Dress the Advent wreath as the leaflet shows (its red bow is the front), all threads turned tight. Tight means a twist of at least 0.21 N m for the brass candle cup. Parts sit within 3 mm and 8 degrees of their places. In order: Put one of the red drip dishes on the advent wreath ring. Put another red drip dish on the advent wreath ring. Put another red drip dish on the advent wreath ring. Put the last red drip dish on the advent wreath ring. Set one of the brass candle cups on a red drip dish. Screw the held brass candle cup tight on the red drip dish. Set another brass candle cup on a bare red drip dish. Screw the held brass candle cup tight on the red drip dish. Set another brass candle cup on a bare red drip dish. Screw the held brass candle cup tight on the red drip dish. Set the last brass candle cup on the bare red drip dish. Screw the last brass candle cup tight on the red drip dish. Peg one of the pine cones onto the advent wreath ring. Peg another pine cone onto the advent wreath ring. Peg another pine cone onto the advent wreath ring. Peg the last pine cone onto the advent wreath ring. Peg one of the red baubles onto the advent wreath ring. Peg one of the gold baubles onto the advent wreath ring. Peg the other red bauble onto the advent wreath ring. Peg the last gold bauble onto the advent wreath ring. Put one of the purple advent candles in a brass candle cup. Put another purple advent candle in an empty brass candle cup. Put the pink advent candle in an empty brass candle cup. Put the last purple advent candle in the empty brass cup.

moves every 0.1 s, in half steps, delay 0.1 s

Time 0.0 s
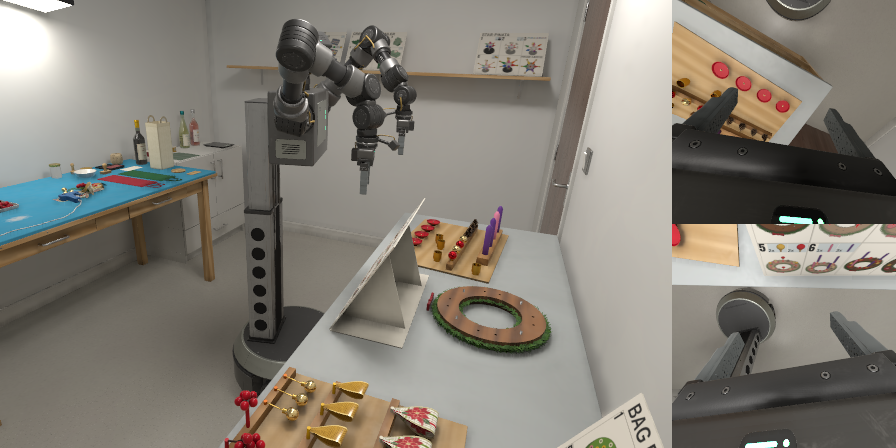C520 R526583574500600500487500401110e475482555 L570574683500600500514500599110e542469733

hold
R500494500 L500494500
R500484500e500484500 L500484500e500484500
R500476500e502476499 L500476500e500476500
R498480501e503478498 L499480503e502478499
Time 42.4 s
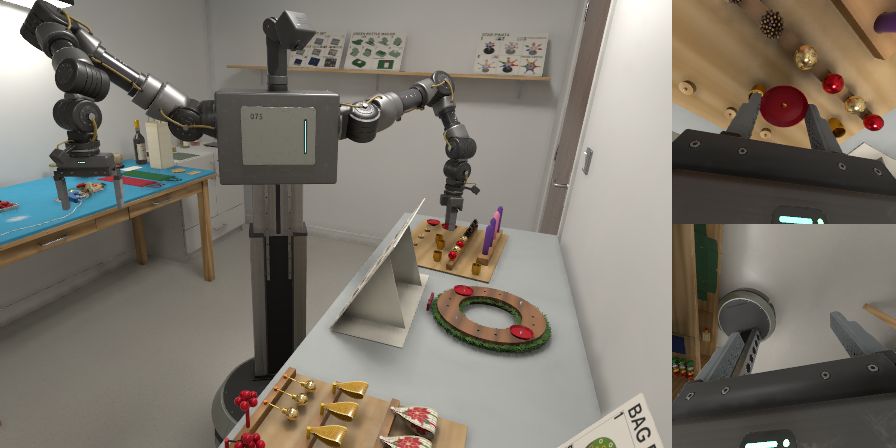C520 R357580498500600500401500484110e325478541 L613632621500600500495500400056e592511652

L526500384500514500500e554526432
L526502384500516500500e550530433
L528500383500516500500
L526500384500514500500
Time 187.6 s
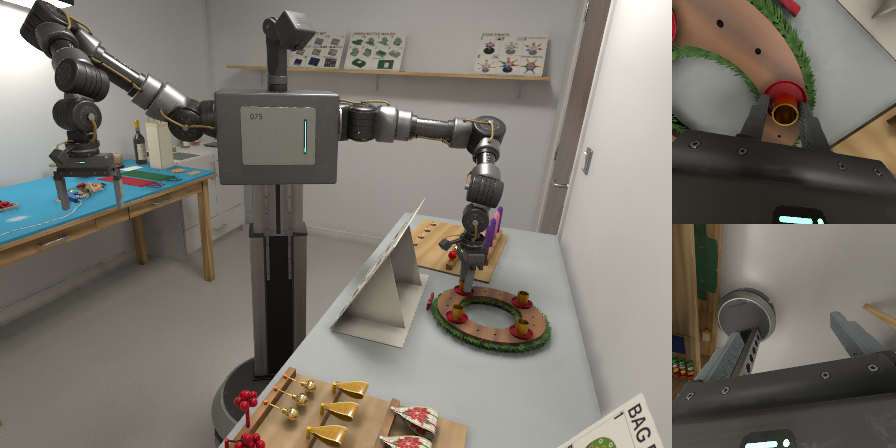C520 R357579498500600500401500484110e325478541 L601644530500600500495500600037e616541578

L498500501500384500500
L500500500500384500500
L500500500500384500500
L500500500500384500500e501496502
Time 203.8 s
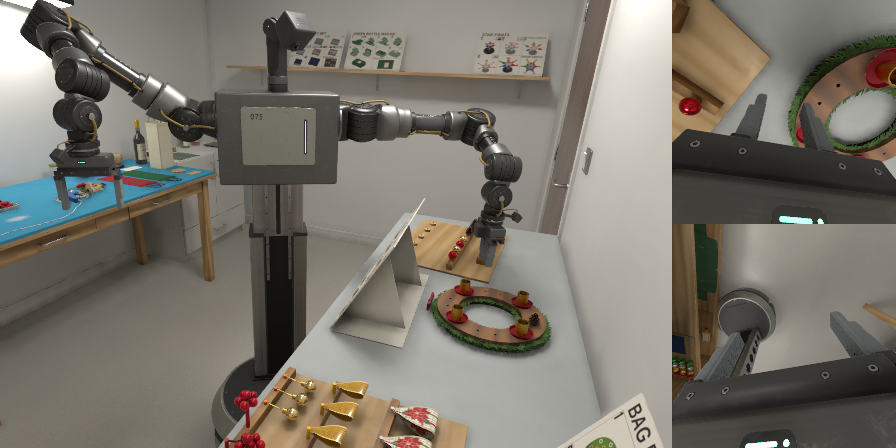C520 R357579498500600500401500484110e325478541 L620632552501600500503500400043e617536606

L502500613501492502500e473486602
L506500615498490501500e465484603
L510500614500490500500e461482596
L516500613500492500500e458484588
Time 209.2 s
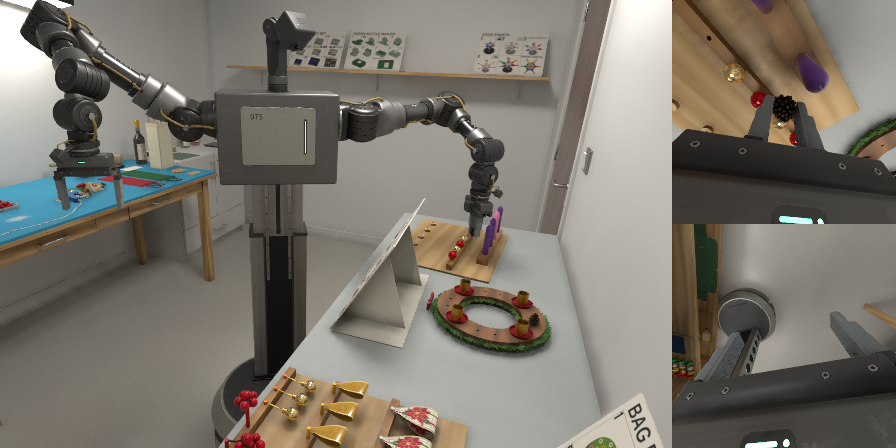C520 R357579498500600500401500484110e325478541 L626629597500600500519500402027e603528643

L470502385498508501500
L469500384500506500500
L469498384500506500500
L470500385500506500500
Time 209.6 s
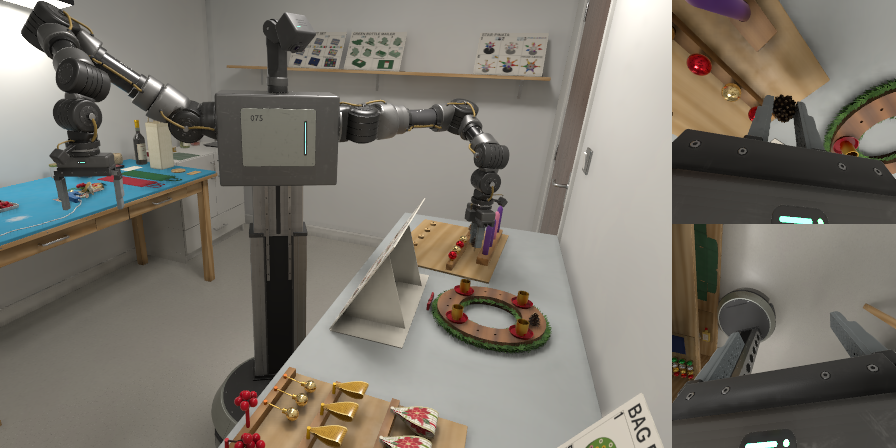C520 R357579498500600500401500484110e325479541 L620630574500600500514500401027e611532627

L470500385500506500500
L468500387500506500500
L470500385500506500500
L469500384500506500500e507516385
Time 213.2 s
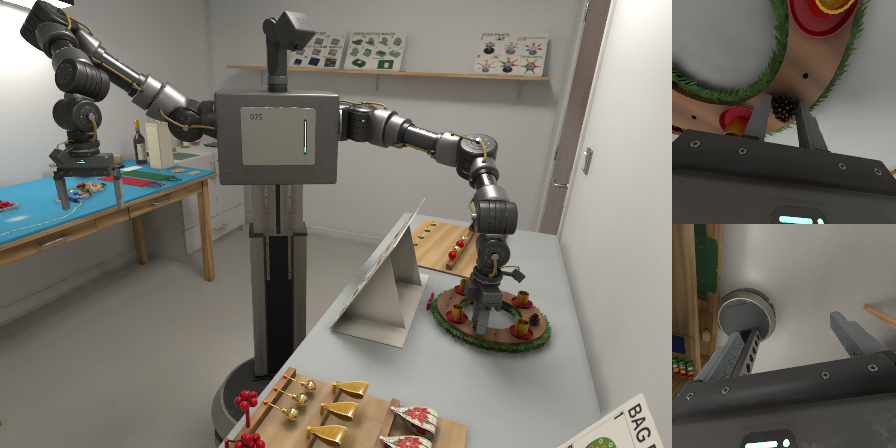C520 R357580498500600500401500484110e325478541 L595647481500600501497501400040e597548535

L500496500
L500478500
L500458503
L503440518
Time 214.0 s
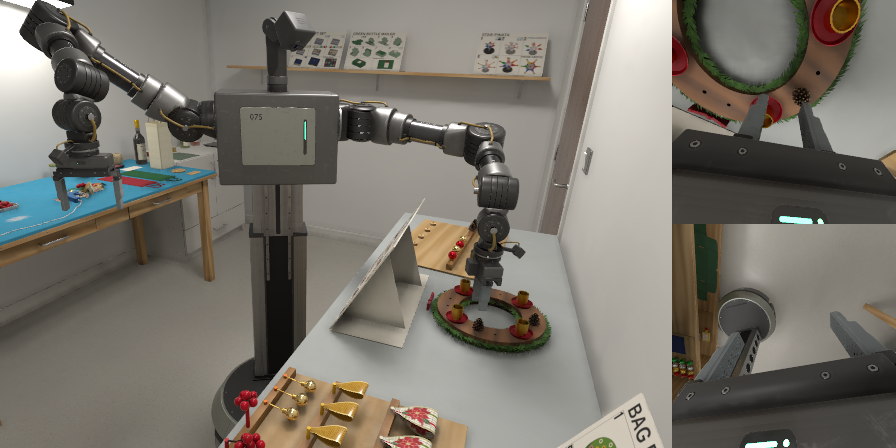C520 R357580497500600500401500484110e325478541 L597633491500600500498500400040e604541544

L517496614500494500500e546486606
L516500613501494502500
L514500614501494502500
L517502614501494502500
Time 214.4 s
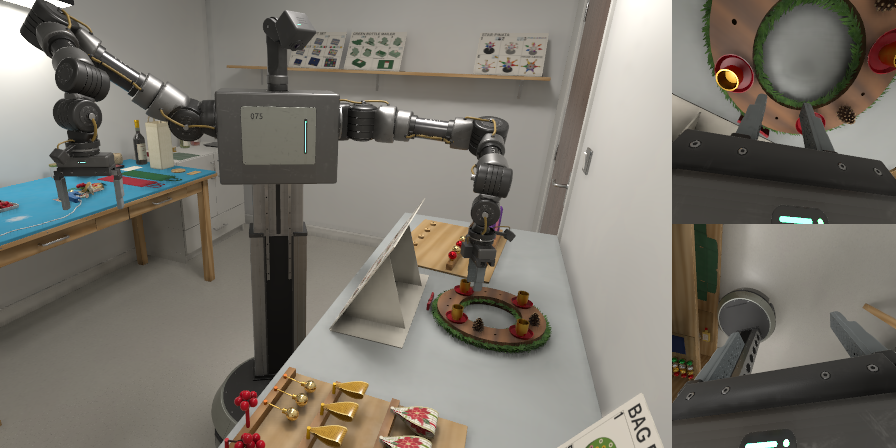C520 R357579498500600500401500484110e325478541 L600632514500600500502500400043e613539565

L519500613500494500500
L523500615
L522500613501496502500
L522500611501494502500
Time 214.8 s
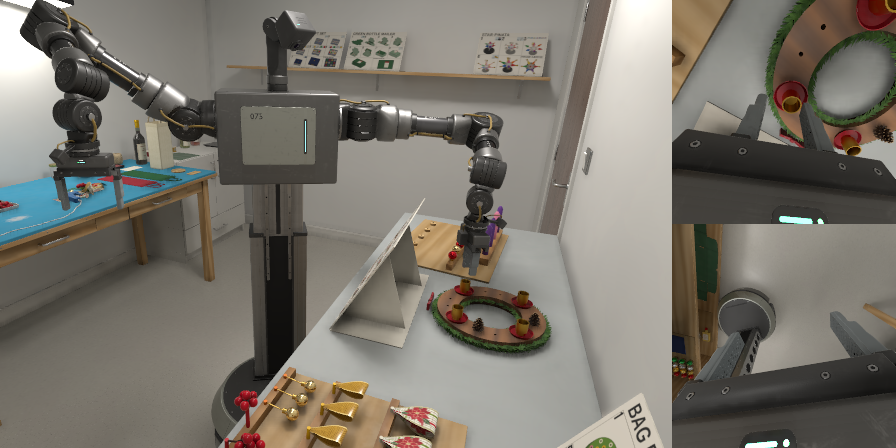C520 R357579498500600500401500484110e325478541 L604632537500600499506499400043e617538588

L525500611500494500500
L526500613500494500500e483490615
L528500611501494502500e476492609
L529500610501494502500e471494606
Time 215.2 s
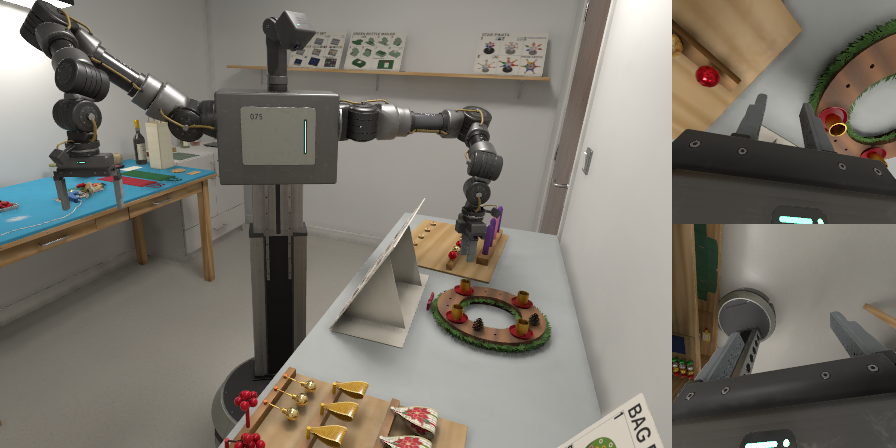C520 R357580498500600500401500484110e325478541 L609632560500600500510500400043e616536611

L532500611500494500500e466490605
L532500608500494500500e461488599
L535500608502494499500e458490591
L537500607502494499500
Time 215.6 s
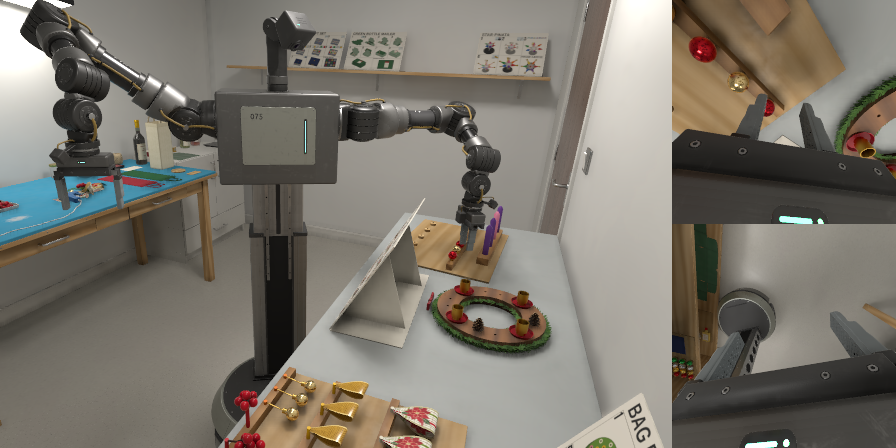C520 R357579498500600500401500484110e325478541 L615632582500600500514500401043e609534632

L538500609
L540500607500496500500
L541500606500494500500e456488562
L544500607500494500500
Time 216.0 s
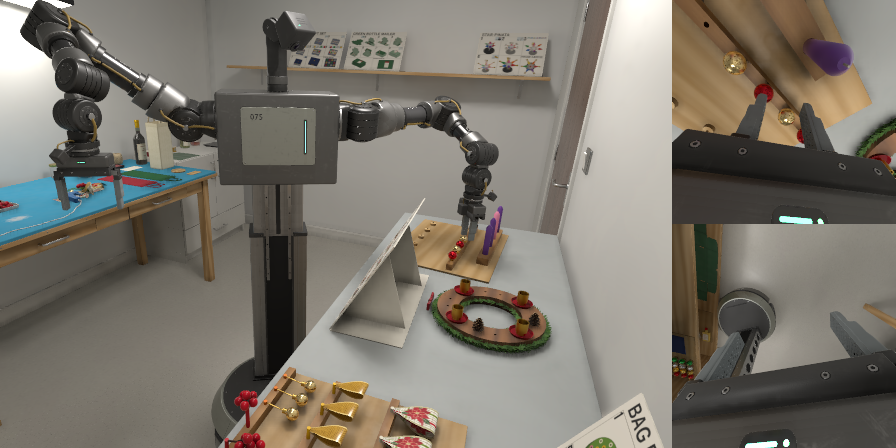C520 R357579498500600500401500484110e325478541 L623633604500600500517500401043e600531648

L545500604500494500500
L546500606502494499500
L546498603502494499500e478496524
L547498604500494500500e481498521
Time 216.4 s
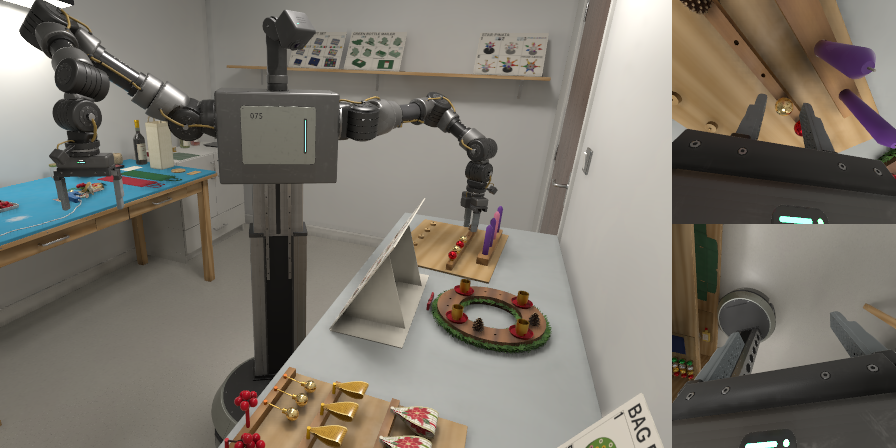C520 R357579498500600500401500484110e325478540 L632632625500600500521500402043e593529656

L547500604499494498500
L546502606500494500500
L544508599502494499500
L536516575
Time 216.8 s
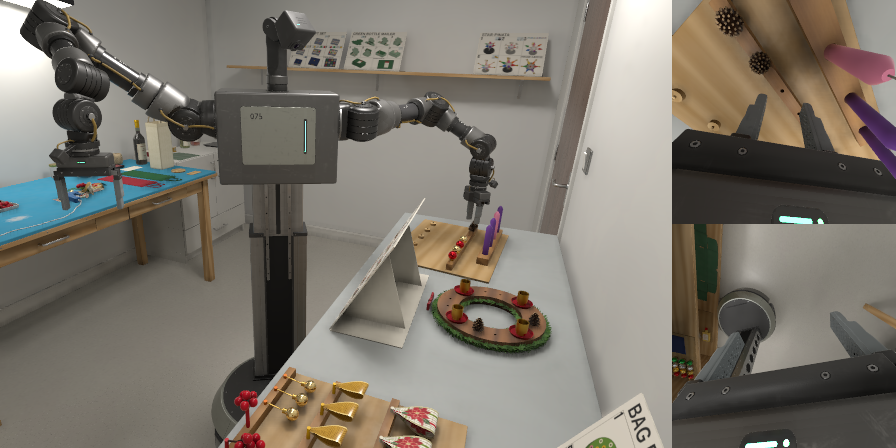C520 R357579498500600500401500484110e325478541 L641633647499600499525500403043e591529658

L525522551502498499500
L513516525
hold
hold
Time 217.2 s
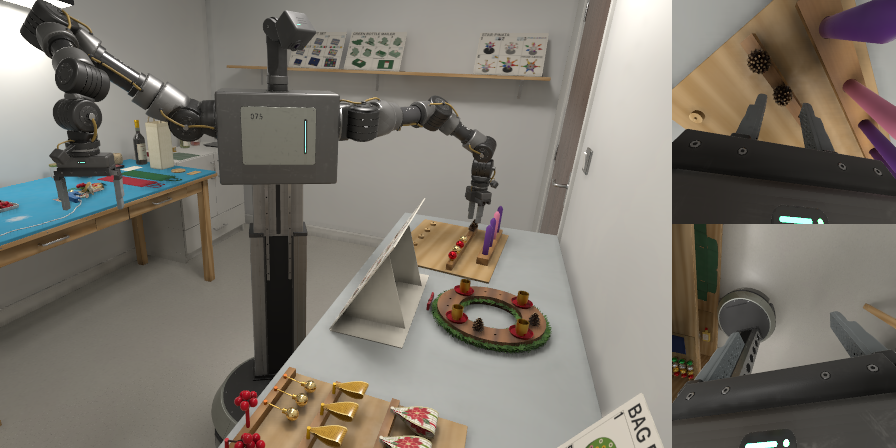C520 R357579498500600500401500484110e325478541 L646636656500600500527500404043e594532656

hold
hold
L497520500500498500500
L496538501
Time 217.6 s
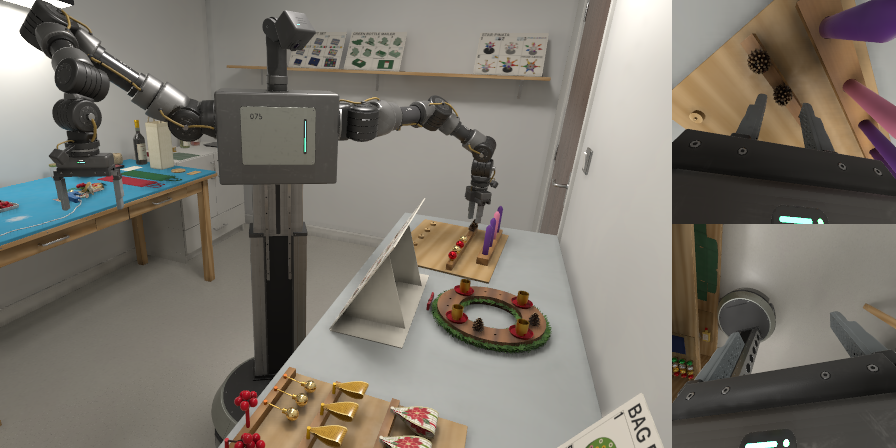C520 R357579498500600500401500484110e325478541 L646636656500600500527500404043e594532656

L497544502
L498534501
L500526500
L500518500
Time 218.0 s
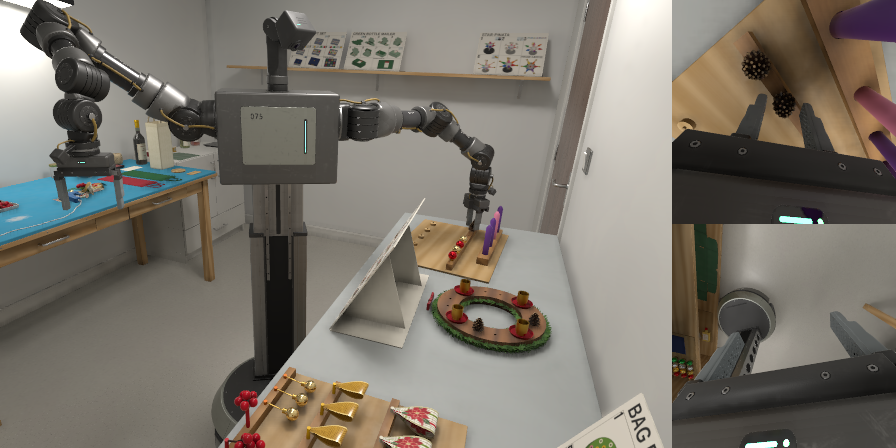C520 R357579498500600500401500484110e325478541 L645644656500600500528500404043e594537655

L500510500
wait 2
L500500500500500500460
L500500500500500500460
L500500500500500500460
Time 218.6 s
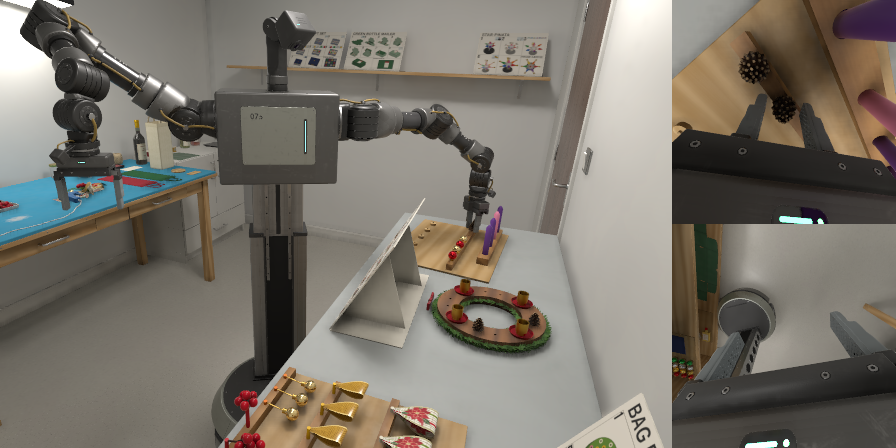C520 R357579498500600500401500484110e325478541 L645646656500600500528500404043e595539654

hold
L500498500500500500472
hold
hold
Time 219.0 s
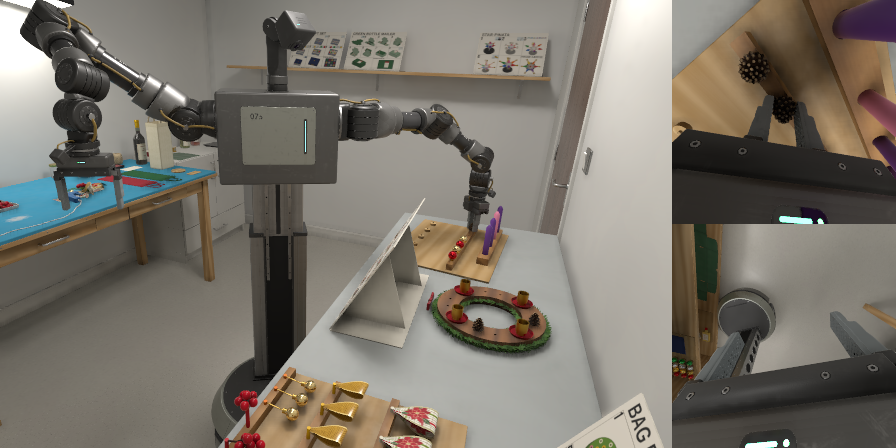C520 R357579498500600500401500484110e325478541 L645646656500600500528500404027e595539654

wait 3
L499474498
L495446494500502500500
L486426468500504500500e481446524
L476428438500508500500e480450520
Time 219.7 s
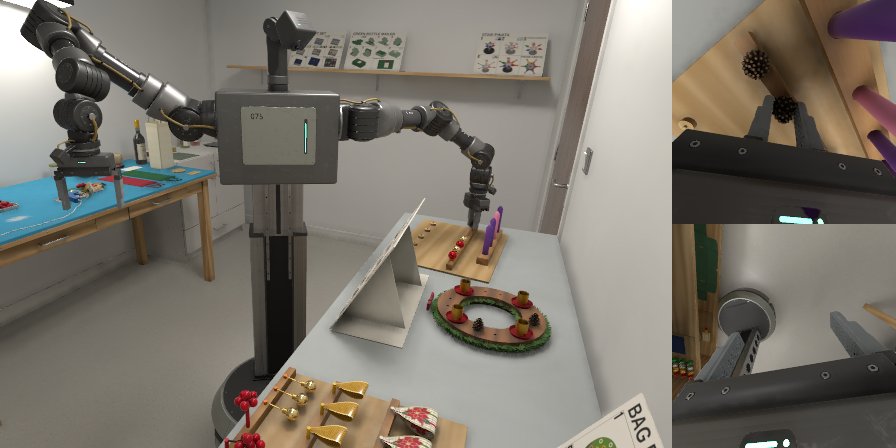C520 R358579498500600500401500484110e325478541 L645641656500600500527500404027e594535655

L469446411500510500500e489456508
L464470395498512501500e499472498
L464490385498510501500e510492487
L466498383498510501500e517504483
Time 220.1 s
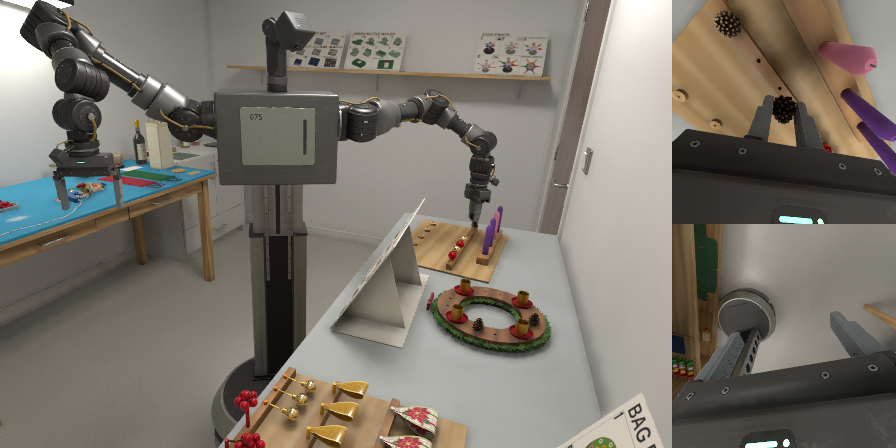C520 R357579498500600500401500484110e325478541 L639630640500600501521500402027e591526658

L466500383498510501500e524508475
L468500382498510501500e533510463
L469500384500510500500e539514451
L475500382500510500500e543512443
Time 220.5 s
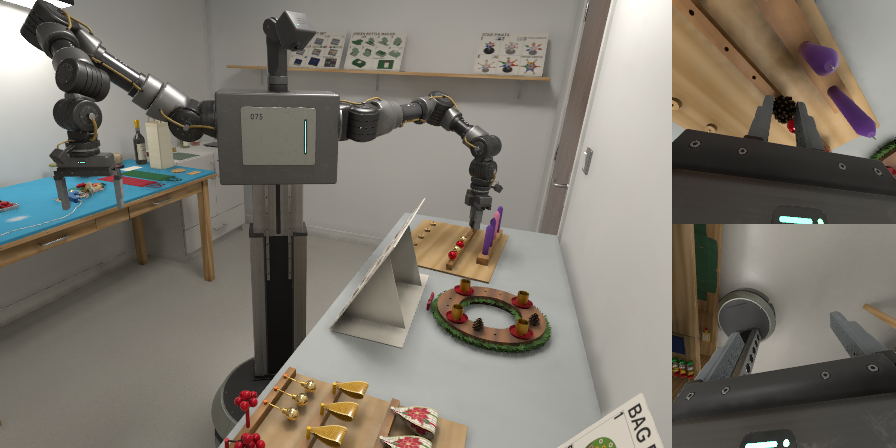C520 R357579498500600500401500484110e325478541 L633630616500600500514500401027e596528653

L478502382500512500500e546514434
L482500381498512501500e545518427
L484500380498510501500
L488498380500510500500
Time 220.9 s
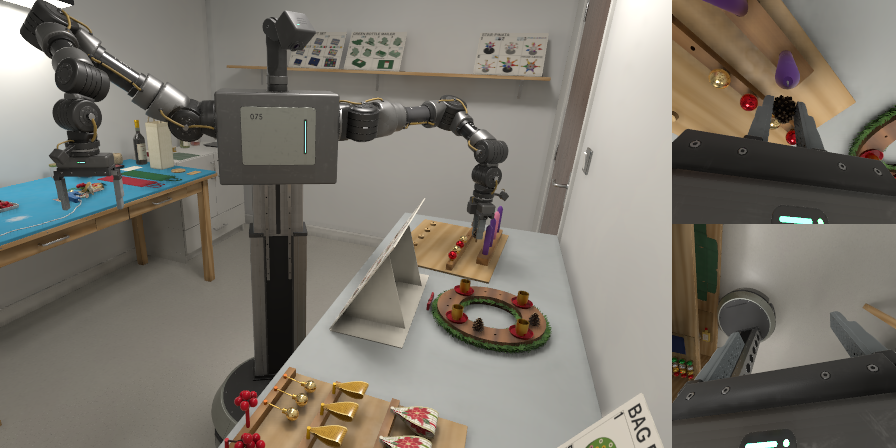C520 R357579498500600500401500484110e325478541 L628630593500600500507500400027e605530640

L490498383500510500500
L494500380500510500500
L497500378500510500500
L501500377500510500500
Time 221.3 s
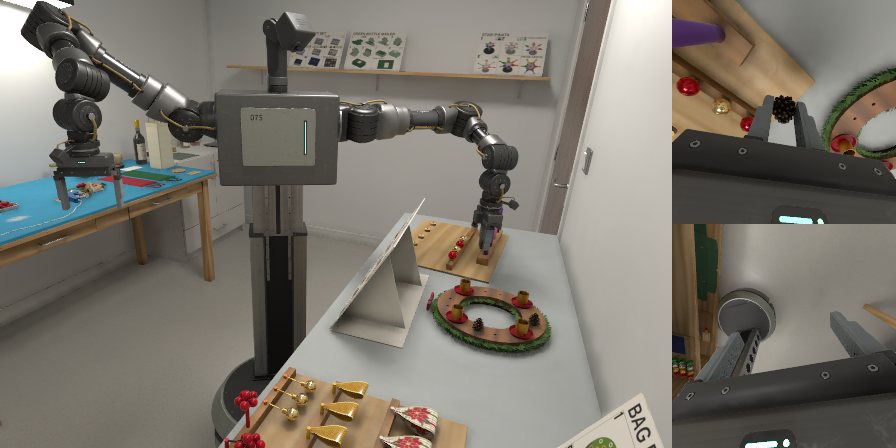C520 R357579498500600500401500484110e325479541 L626629568500600500500500400027e613534621

L504502380500510500500
L505506382500510500500
L506514384499510498500e507514385
L505526392499510498500
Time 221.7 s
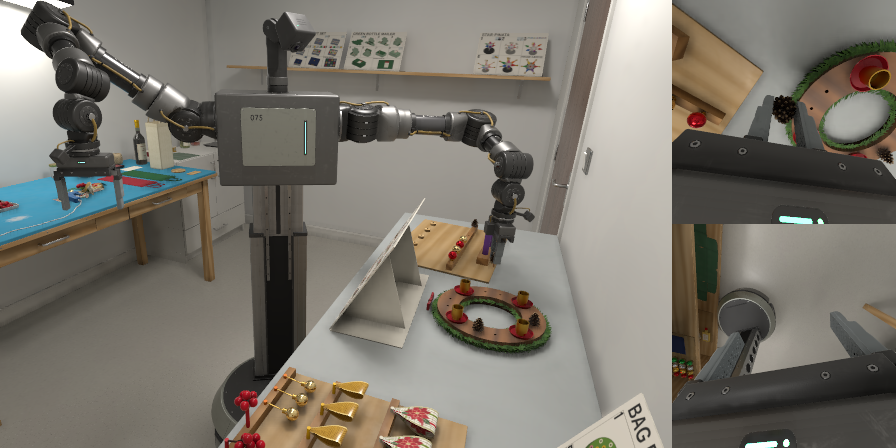C520 R357579498500600500401500484110e325479541 L627630544499600500493500400027e617538599

L504540425499510498500
L501552464
L503538490499504498500
L501516502
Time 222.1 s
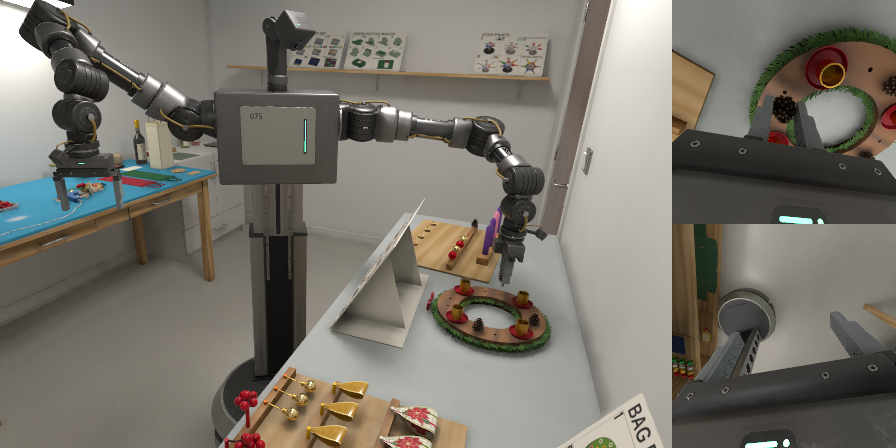C520 R357580497500600500401500484110e325478541 L628638527500600500486500401027e617541581

L500500503500500500500
hold
hold
L497508500
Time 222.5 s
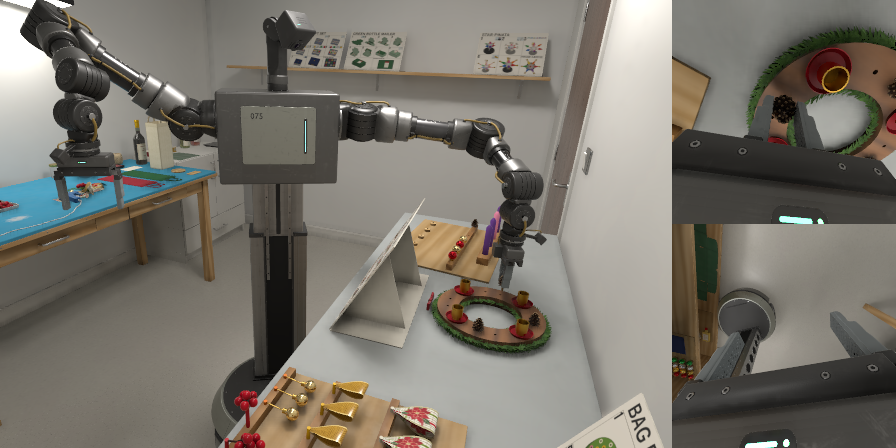C520 R357579498500600500401500484110e325478541 L628639528500600500486500401027e617542580

L496516501
L497520502
L500520500
L500520500
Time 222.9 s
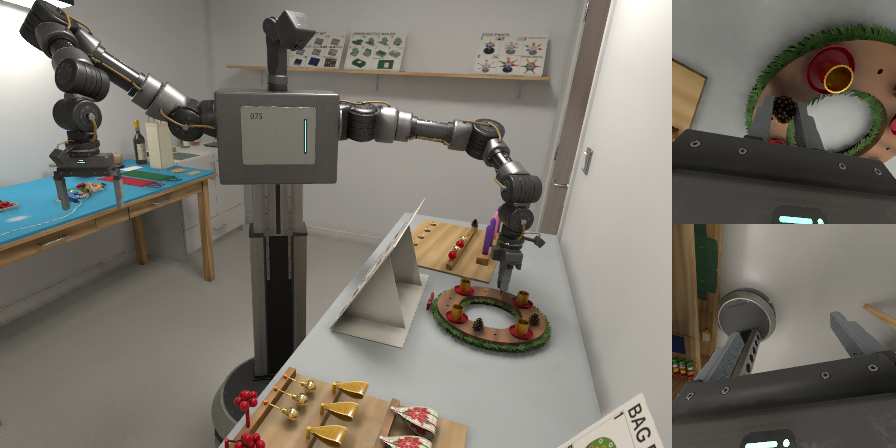C520 R357579498500600500401500484110e325478541 L627642528500600500486500401027e616543579

L499520498
L500518500
L500512500
hold
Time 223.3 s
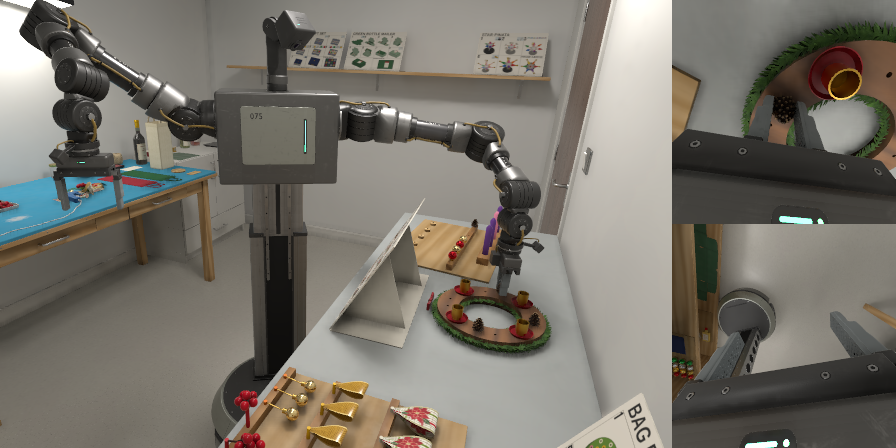C520 R357579497500600500401500484110e325478541 L627646527500600500486500401027e616545578

hold
hold
L500500500500500500513
hold
hold
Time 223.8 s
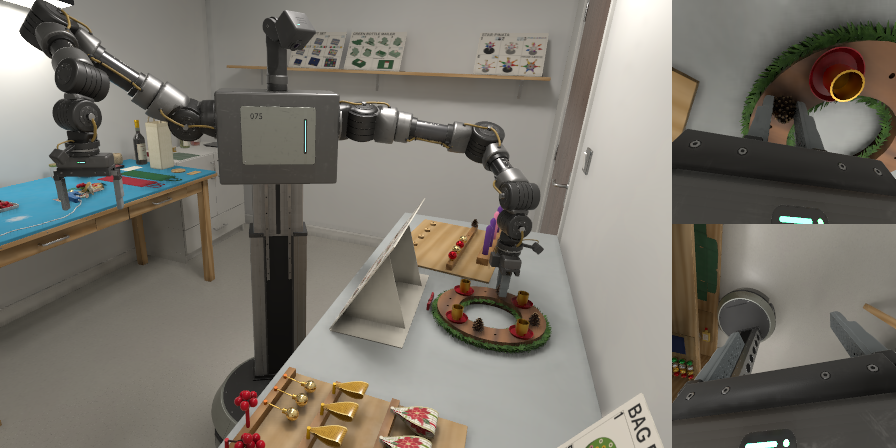C520 R357579498500600500401500484110e325478541 L627647527500600500486500401027e616545578

hold
L500490500
L500470500
L499448508
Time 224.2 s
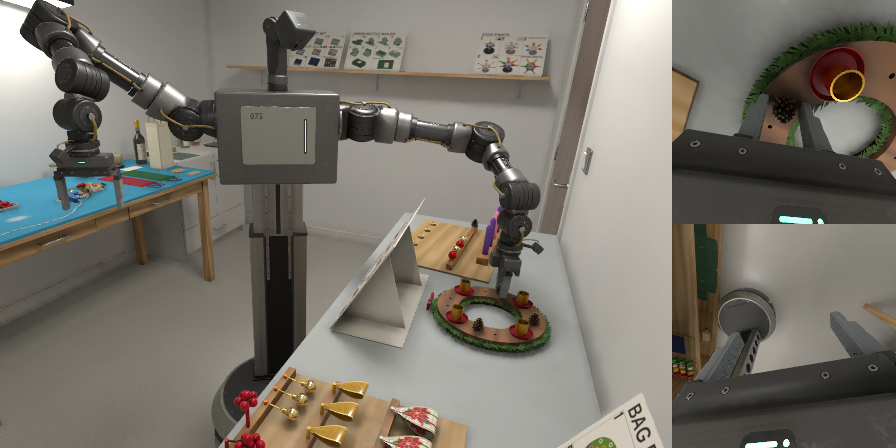C520 R357579498500600500401500484110e325478541 L627645528500600500486500401040e616544579

L496434525500498500500
L492442553500494497500
L487462584500490497500
L484482606500488497503
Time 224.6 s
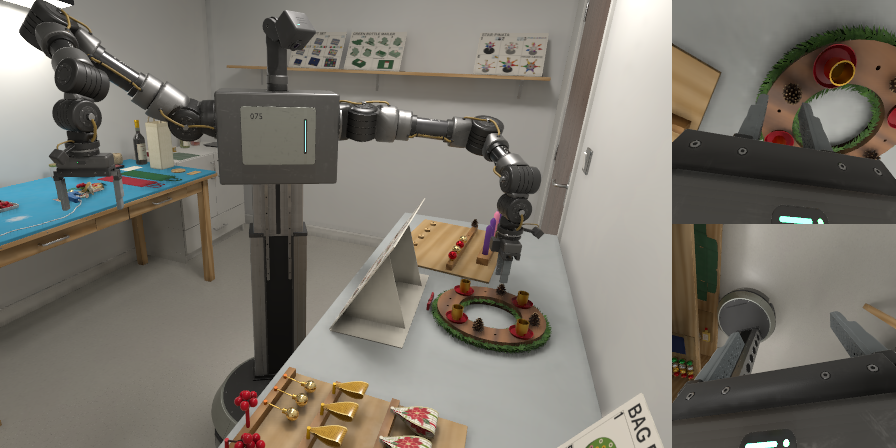C520 R357580497500600500401500484110e325478541 L626635532501600500488500401040e617540587

L484492614500488497500
Re501500502 L483498612500490497500e487484607
L484500613500490497500
L488500611499488498500
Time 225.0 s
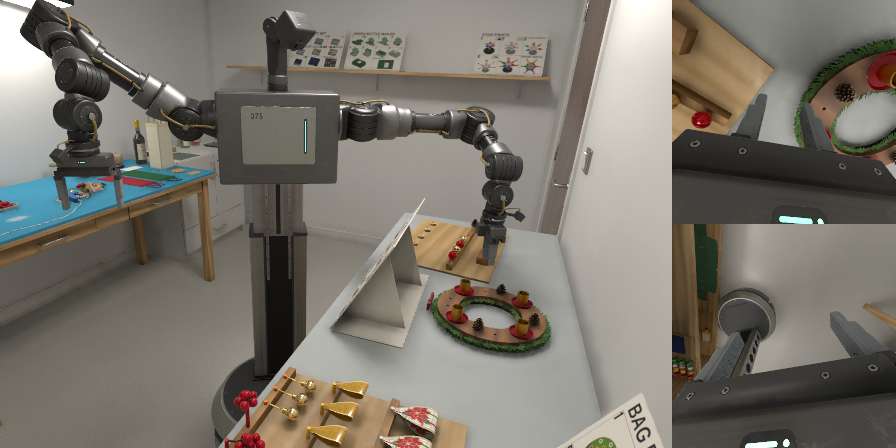C520 R357579498500600500401500484110e325478541 L623632555504600500496500400043e616536608

L493500615500488497500
L497500614499488496500
L503500615500488497500e458480598
L507500614500488497500e453482594
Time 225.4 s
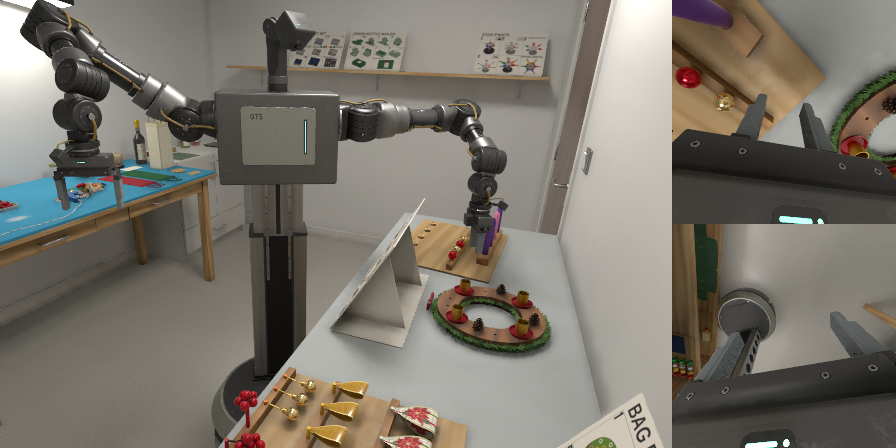C520 R357579498500600500401500484110e325478541 L621632577506600500504500400043e610531629

L512500613500490497500e451480586
L517500614502490496500e450480577
L522500611502488496500e448484574
L525500611499488496500
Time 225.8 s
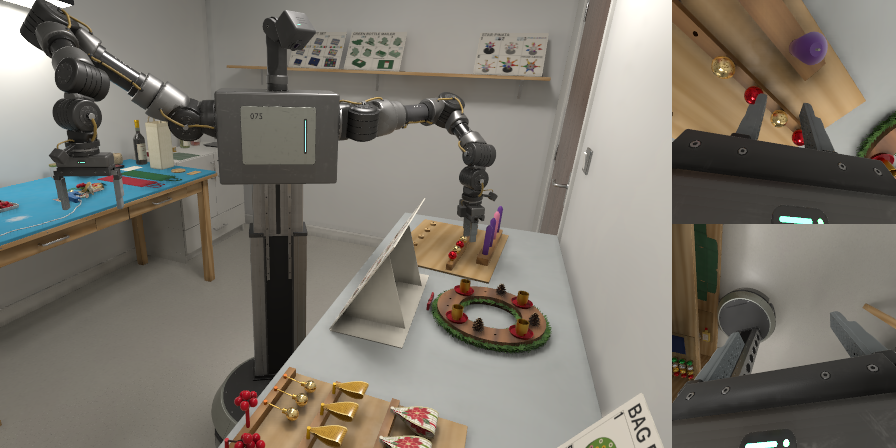C520 R357579498500600500401500484110e325478541 L624632600508600501512500401043e601527646

L531498609499488496500
L535500608502488496500
L541500606502488496500e466496535
L546500606502488496500e471498529
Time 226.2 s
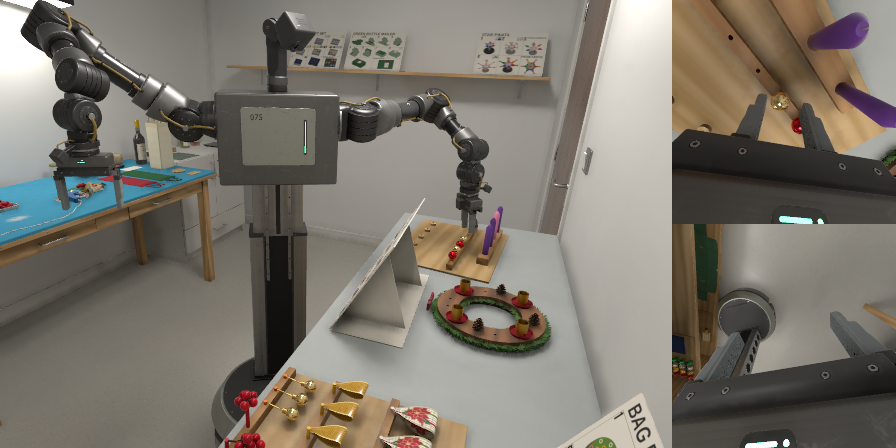C520 R357579498500600500401500484110e325478541 L629632623511599502520500402043e591525658

L548500602500490497500e478500521
L552500604502490496500e487504512
L555498601501488494500e495508506
L557500600501488494500e501516502
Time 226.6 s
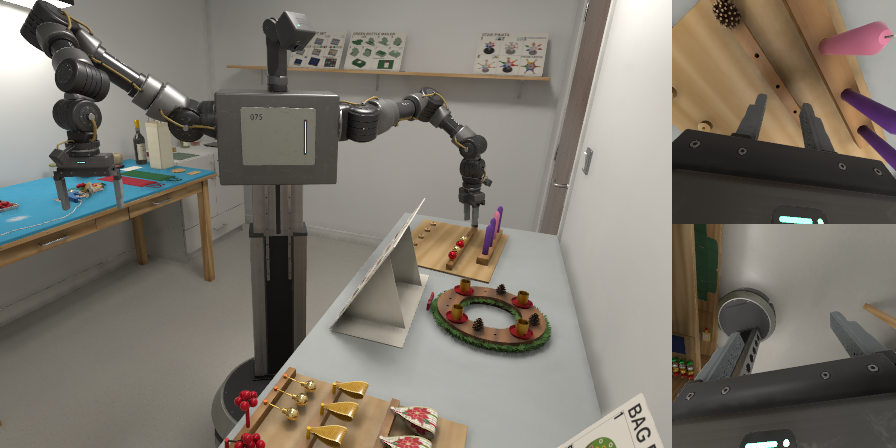C520 R357580498500600500401500484110e325479541 L640633647513599504528500404043e586526662

L557502597502488496500
L550510585502490496500
L538520561502492496500
L522522536
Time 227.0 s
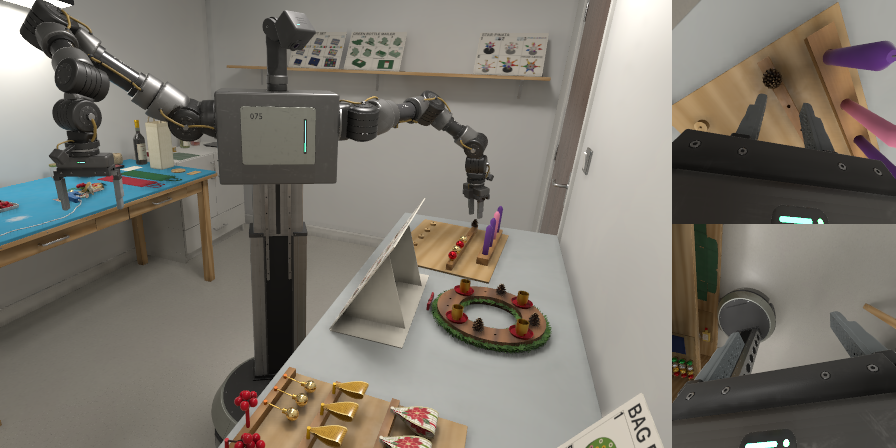C520 R357579498500600500401500484110e325478541 L650633663515599505535500406043e588529661

L509512516502498499500
hold
hold
hold
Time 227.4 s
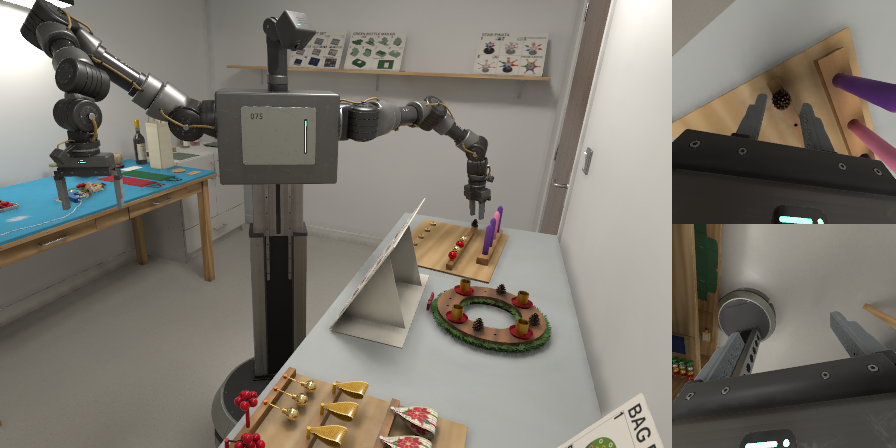C520 R357579498500600500401500484110e325478541 L653636668516599506537500407043e590532660

L500500500
L498512501
L496530501
L496540501
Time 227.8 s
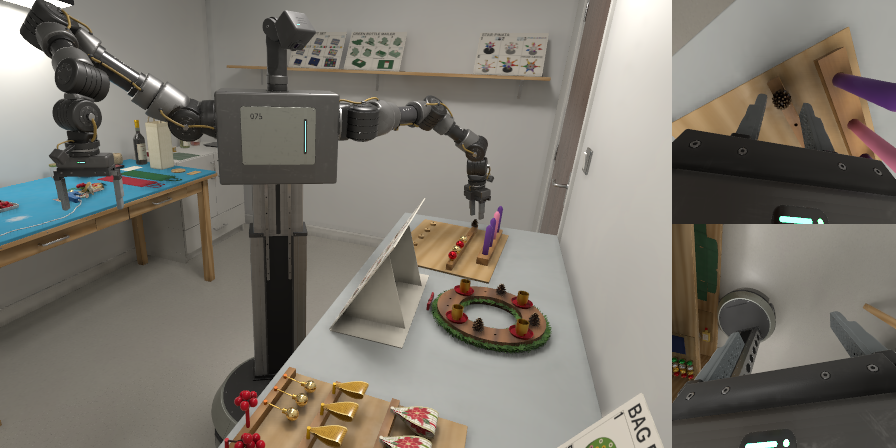C520 R357579498500600500401500484110e325478541 L653637668516599506537500407043e590533660

L497538500
L500530500
L500522500
L500514500
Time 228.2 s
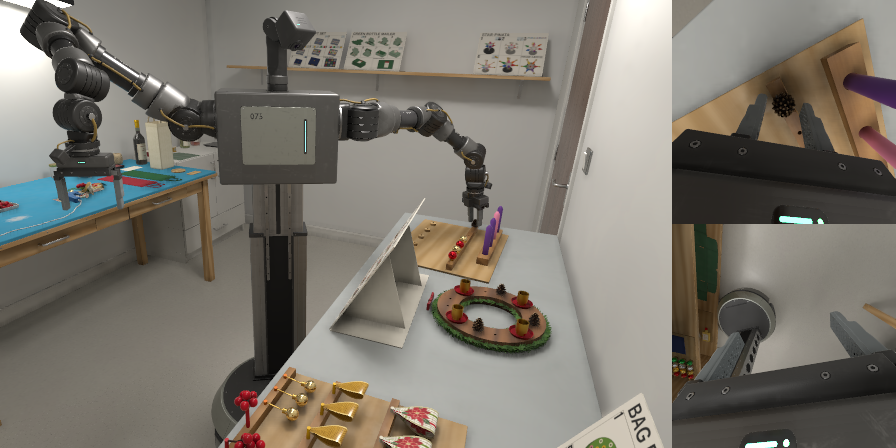C520 R357579498500600500401500484110e325478541 L652644668516599506537500407043e590538659

hold
hold
hold
L498500501500500500460
L500500500500500500460
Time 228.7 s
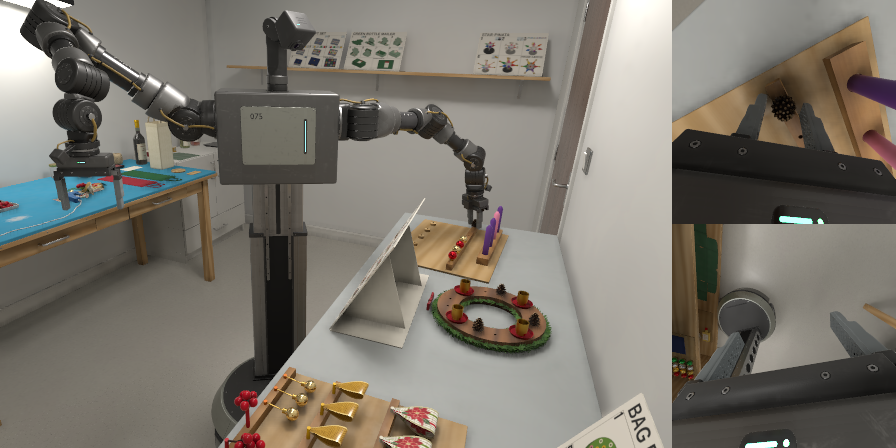C520 R357579498500600500401500484110e325478541 L652646668516599506537500407043e591540658

L500500500500500500460
hold
L500500500500500500473
hold
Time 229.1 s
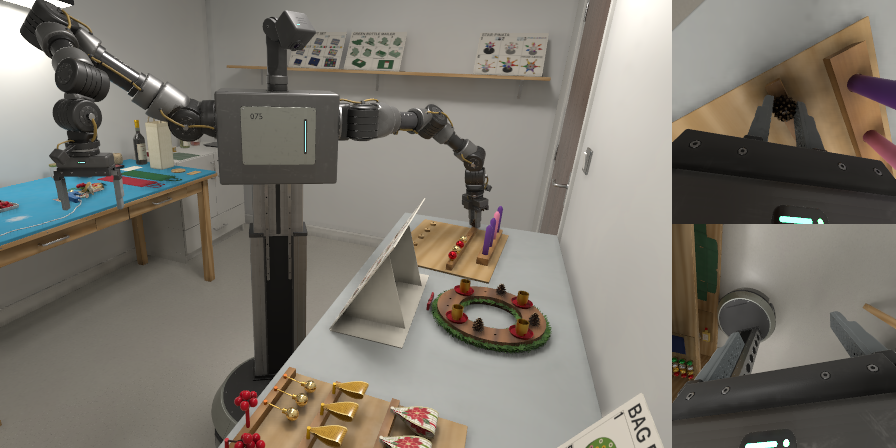C520 R357579498500600500401500484110e325478541 L652646668516599506537500407027e591540658

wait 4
L500474500
L496450495
L486432471
L472432441
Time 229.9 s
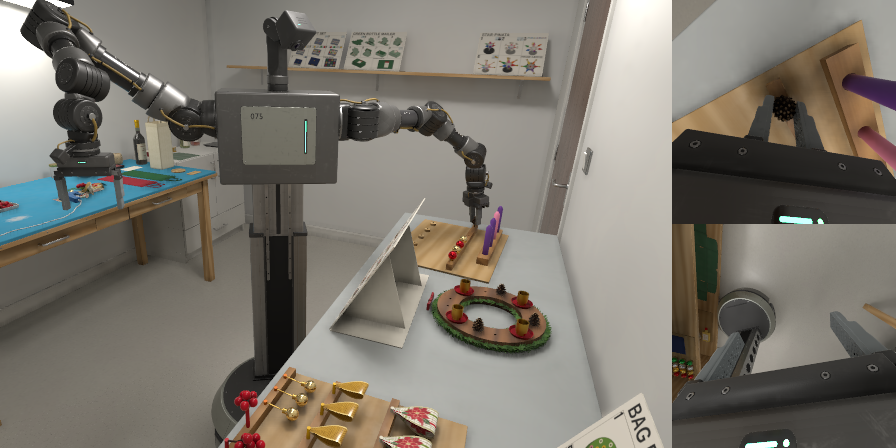C520 R358579498500600500401500484110e325478541 L652641668516599507537500407026e590536659

L463446416500502500500e481448514
L459466401e484472512
L457486395498502501500e496484501
L455496392498502501500e507490492
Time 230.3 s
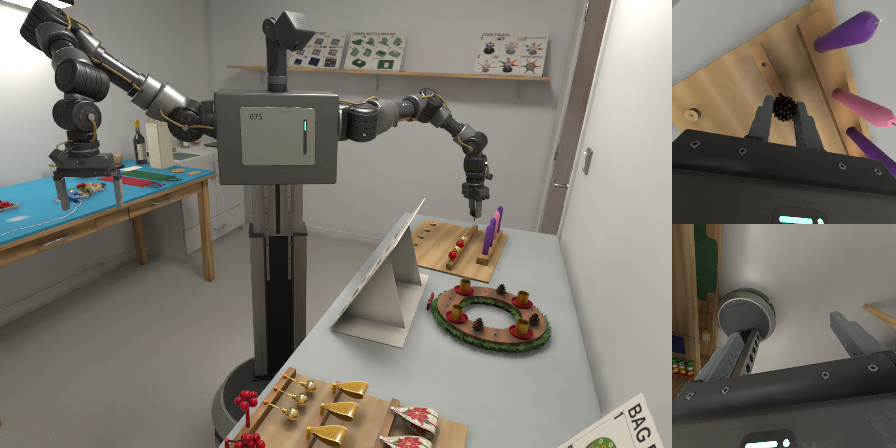C520 R357580498500600500401500484110e325478541 L644630650517598507536500407026e586525663

L453500393e513498488
L456500393500502500500
L453502393
L454500394498504501500
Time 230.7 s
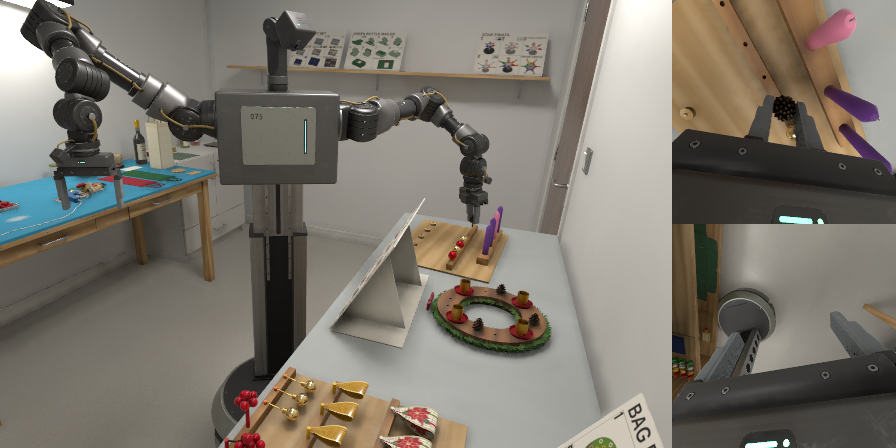C520 R357579498500600500401500484110e325478541 L636630631517598506535500406026e588524660

L453500393e537510460
L454500394e543514451
L456500393501502502500e551516438
L456500393e556518424
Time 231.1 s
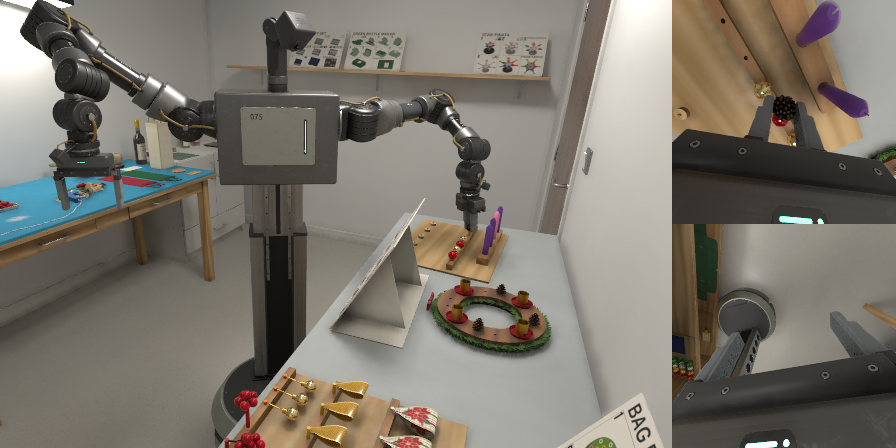C520 R357579498500600500401500484110e325478541 L627630610517598505534499406026e596526652

L455502392500502500500
L454502394500502500500
L453500396
L452500394500502500500
